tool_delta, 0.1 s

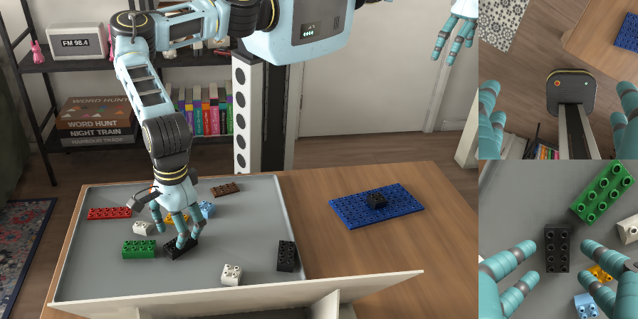R -127 599 605, 0 100 0, -69 0 73, 43, tips 19 -30 131, 19 30 131, -19 29 131, -19 -29 131. L 500 368 937, 0 100 0, -82 0 -57, 112, tips 19 66 131, 19 -66 131, -19 -66 131, -19 66 131. Base. Camera 655, -1 58 81, 100 1 0

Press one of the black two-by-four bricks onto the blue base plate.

R499499522499499500501t500500500i500500500m500500500r500500500 L500500500 B500500500
